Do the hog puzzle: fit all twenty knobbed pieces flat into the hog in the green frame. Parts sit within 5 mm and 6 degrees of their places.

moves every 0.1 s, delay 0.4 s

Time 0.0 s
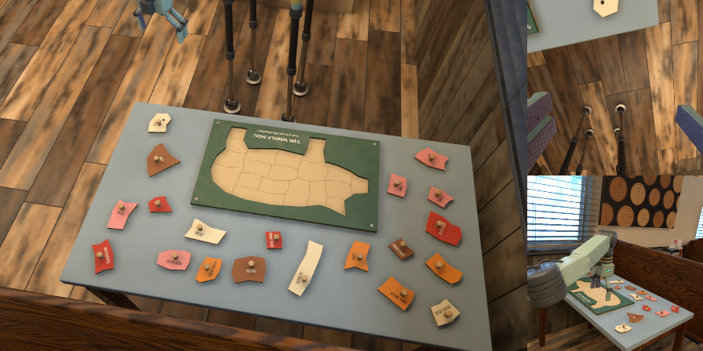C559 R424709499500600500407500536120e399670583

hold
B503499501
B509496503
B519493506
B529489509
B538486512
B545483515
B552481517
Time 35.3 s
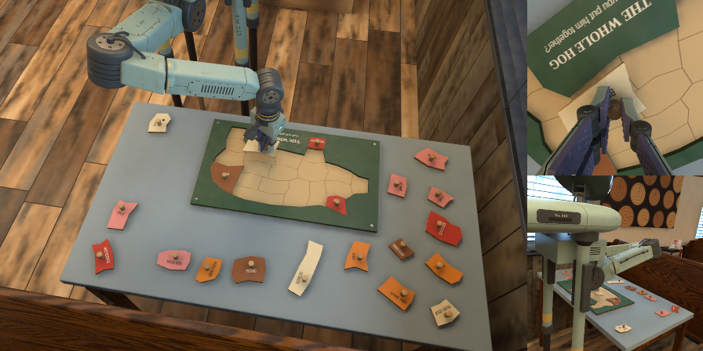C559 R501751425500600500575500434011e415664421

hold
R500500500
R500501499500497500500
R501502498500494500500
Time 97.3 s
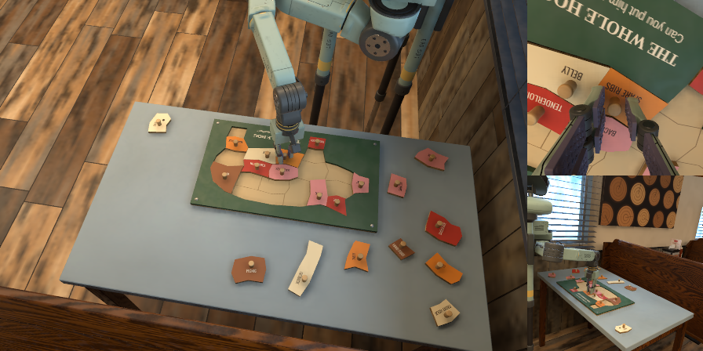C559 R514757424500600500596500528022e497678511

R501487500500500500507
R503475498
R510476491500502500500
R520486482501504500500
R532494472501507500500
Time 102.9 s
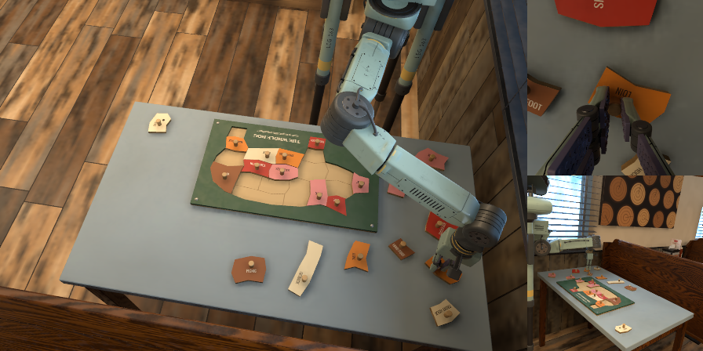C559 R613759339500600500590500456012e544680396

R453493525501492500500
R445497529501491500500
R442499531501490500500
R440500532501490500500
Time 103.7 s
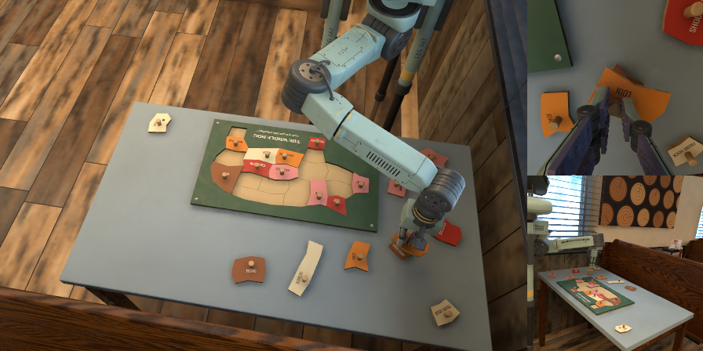C559 R583745355500600499596499473012e514672419

R438500533501490500500e474505558
R439501533501490500500
R440501532500490500500
R440500531500490501500
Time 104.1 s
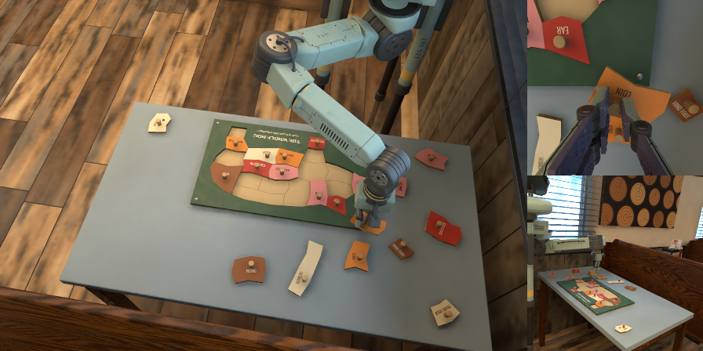C559 R557746369500600499599500488012e500671442

R440500532501490501500
R443500531501490500500
R448500528500491500500
R458500522500493501500
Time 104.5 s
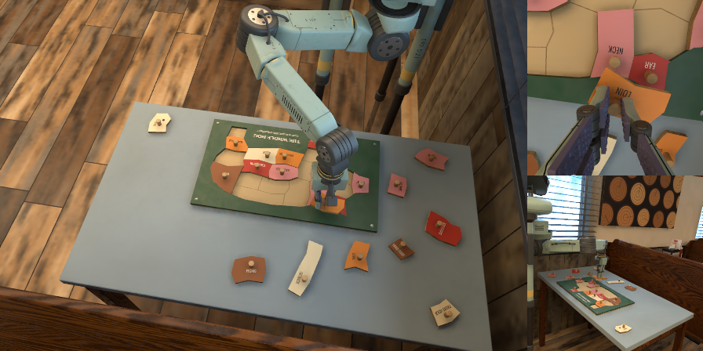C559 R532746383501600499600499502012e492673467

R471502516501495501500
R482507509
R492512504500499500500
R498518501
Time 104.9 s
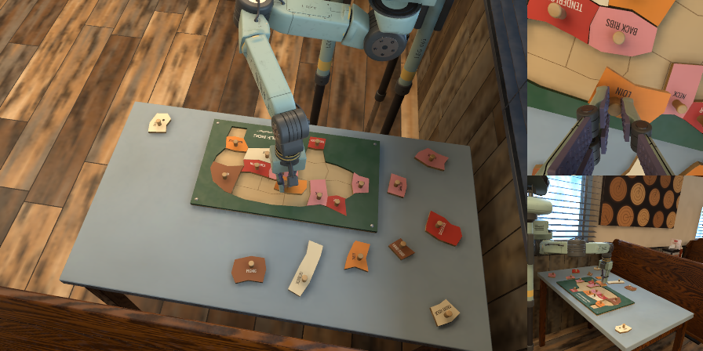C559 R509746395501600499599500516012e492675485

R500520500
R500513499
R500505500
hold
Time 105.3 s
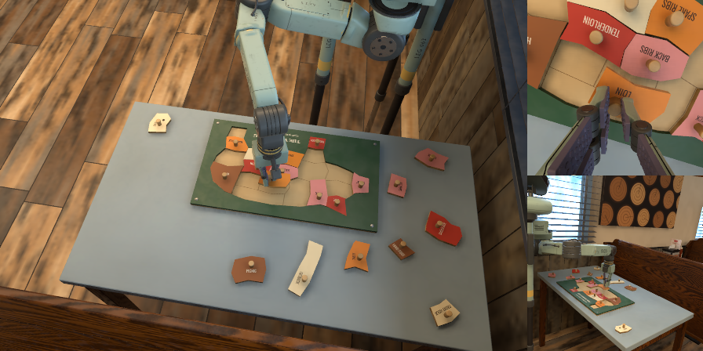C559 R502749399500600500598500520012e492677488

hold
R500500500
R500502500
R500505500
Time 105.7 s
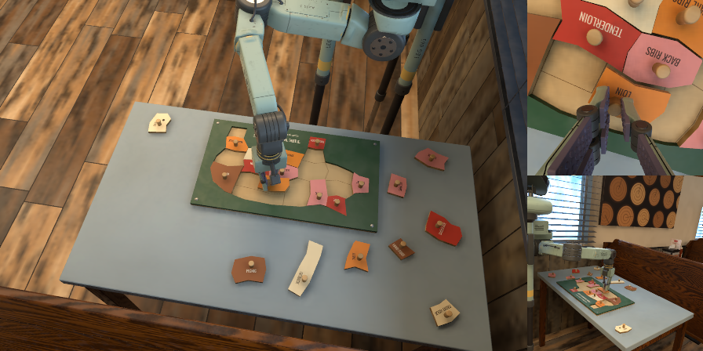C559 R502754399500600500598500520012e491679488

R500506500
R500506500
R500505502500499500500
R500504503
hold
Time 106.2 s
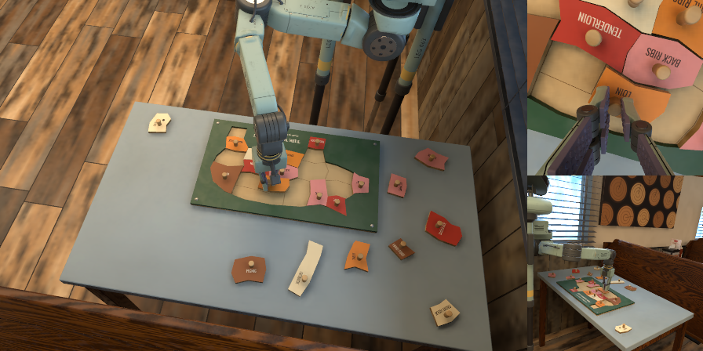C559 R502755399500600500598500520012e491679488

R501501501
hold
hold
hold
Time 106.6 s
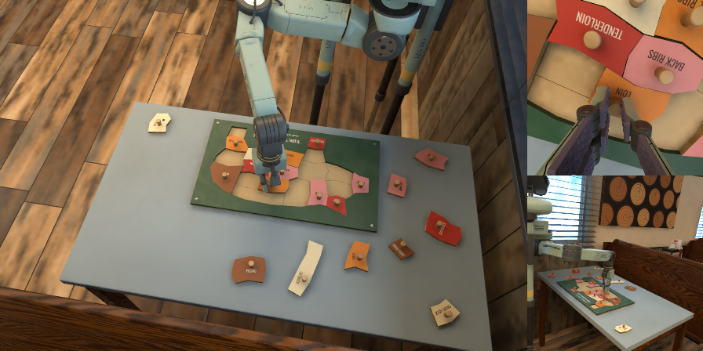C559 R502757400500600500598500520012e491680488

R500500500500500500510
R500500500500500500509
hold
hold
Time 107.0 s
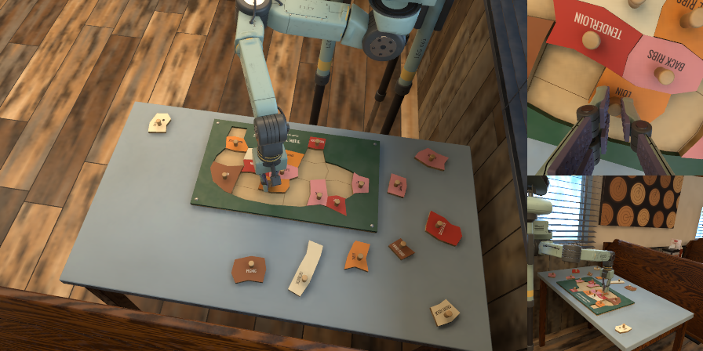C559 R502757400500600500598500520012e491680488

hold
hold
R500487500500500500507
R503475500
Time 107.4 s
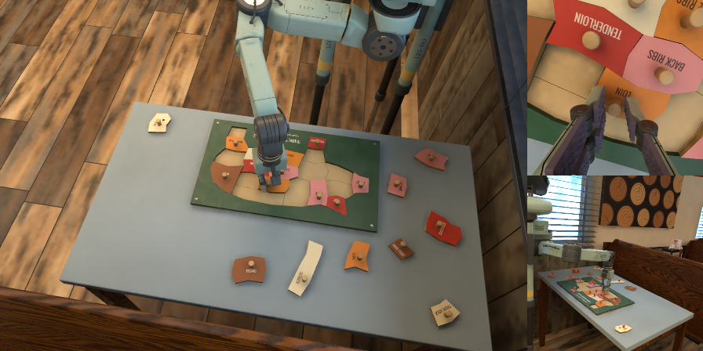C559 R502757400500600500598500520021e491680488

R512475500500501500500
R525486501500502500500
R538494500500502500500e500496493
R549497501500503500500e500497486
R557499501500504500500e499497482
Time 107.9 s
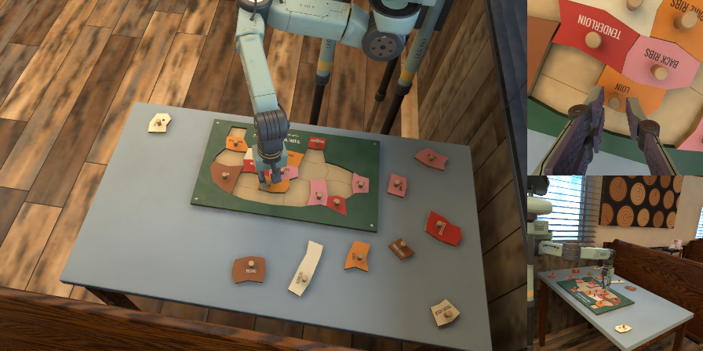C559 R503751400500600500598500520028e492676489

R561500501500504500500
R562500501501504499500
R562500501501504499500
R564500501500505499500
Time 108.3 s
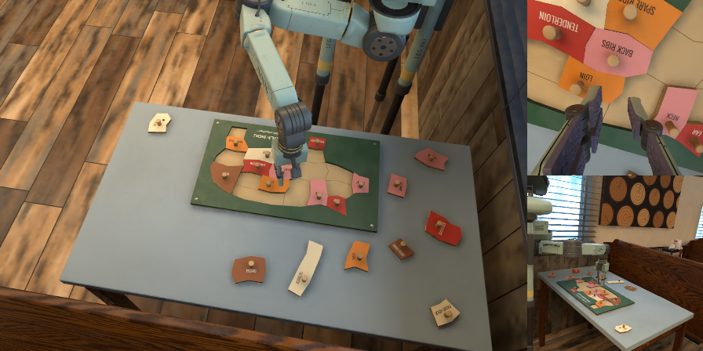C559 R521748400499600500599501516028e492674484

R564500501500505499500
R564500499500504499500
R562500497500504499500
R561501498500504499500
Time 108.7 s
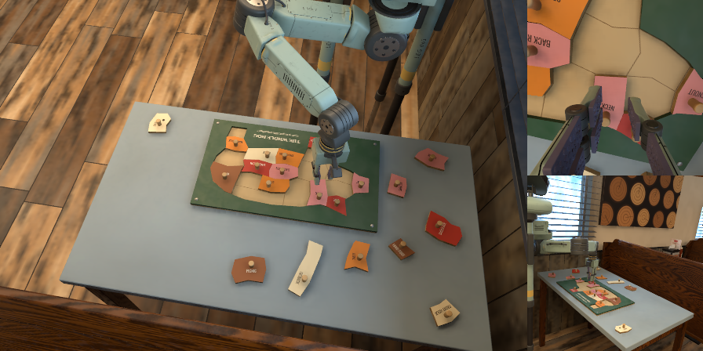C559 R547748400499600500599501510028e493671468

R556502499500504500500
R548505501500503500500e525502451
R538507503500503499500e520506464
R525507504
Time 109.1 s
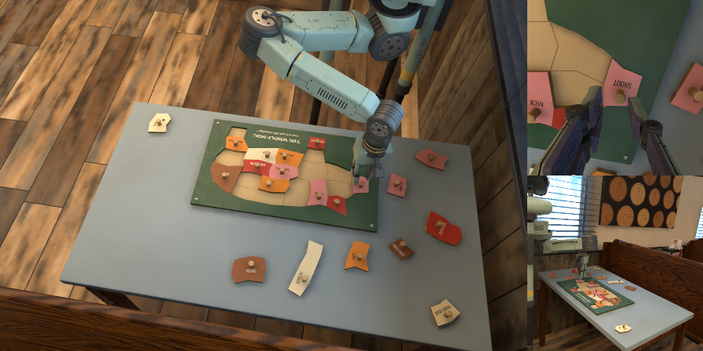C559 R574748400500600500600500504028e500669443

R516506503500501499500
hold
R502501500
hold
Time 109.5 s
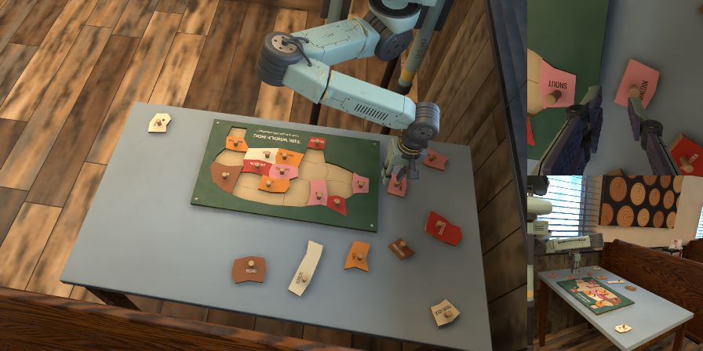C559 R593750401499600500600501499028e509670426

hold
R500508500
R500515500
R500516500
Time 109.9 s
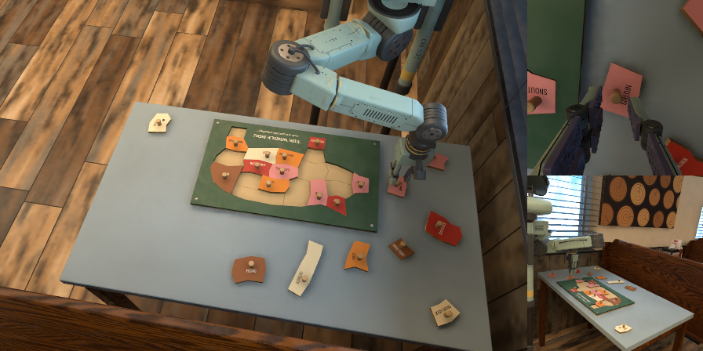C559 R596752401500600500600500498028e510670424

R500513500500500500495
R500509500
hold
R500501499
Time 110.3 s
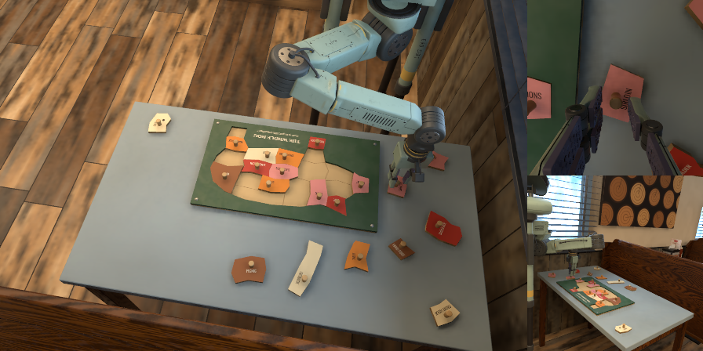C559 R596756401500600500600500499028e511673423

R500500500499500500485
hold
hold
hold
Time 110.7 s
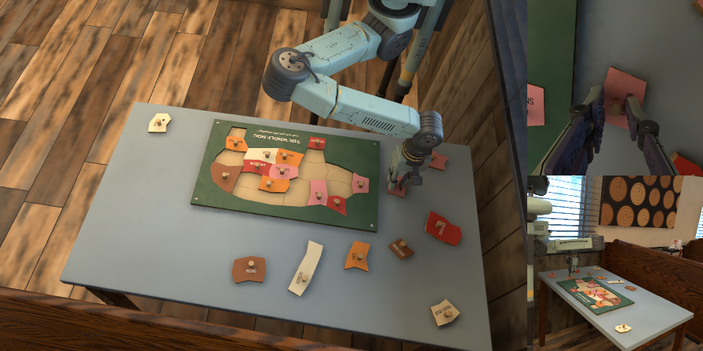C559 R596759401500600500600500499023e511674422

hold
R500500500500500500495
hold
hold
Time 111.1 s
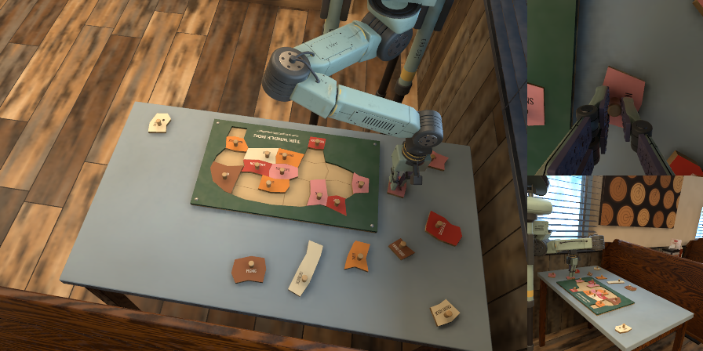C559 R596759401500600500600500499012e511674423

R499485500
R496470499500499500500
R486468498500494500500
R475478497501489500500
R460487496501483500500
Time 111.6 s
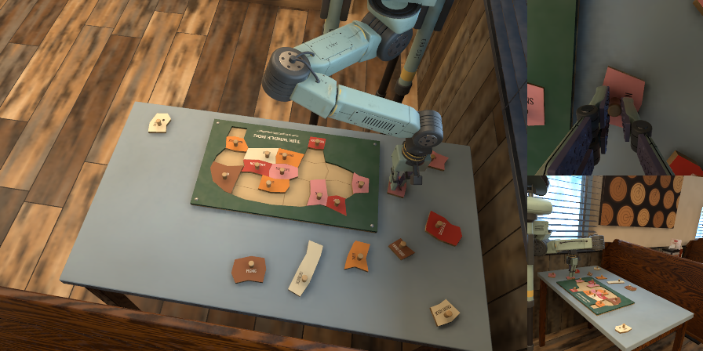C559 R596758401500600500600500499012e511673423

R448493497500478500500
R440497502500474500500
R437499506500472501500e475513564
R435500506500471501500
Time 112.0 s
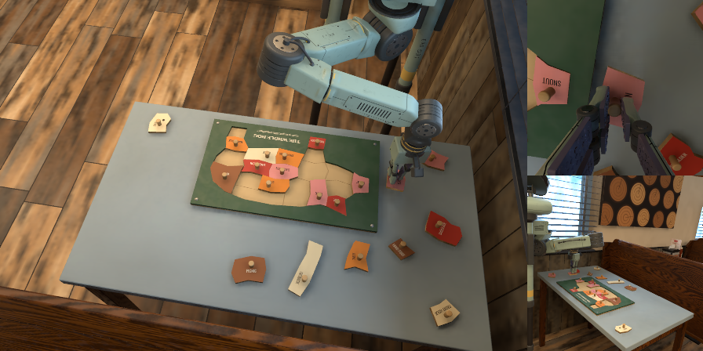C559 R588747400500600500600500510012e504669435

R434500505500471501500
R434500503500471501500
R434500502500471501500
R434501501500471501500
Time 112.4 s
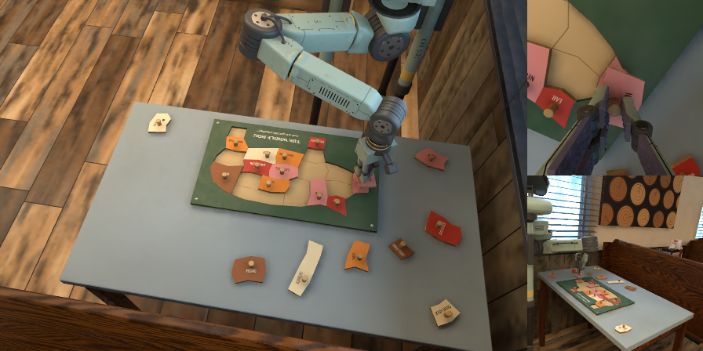C559 R566746401501600500591499541013e495672456

R432501501500471501500
R434500502500471501500
R434500502500471501500
R439500501500473501500
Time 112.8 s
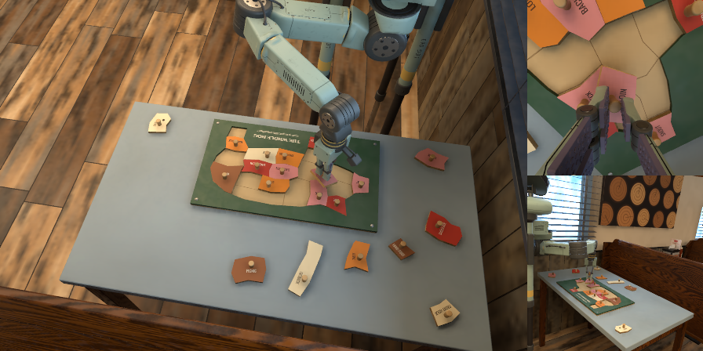C559 R535746403501600500562500578012e491678484

R445500500500475501500
R454500500500479501500
R467502500500485501500
R480506500500491501500
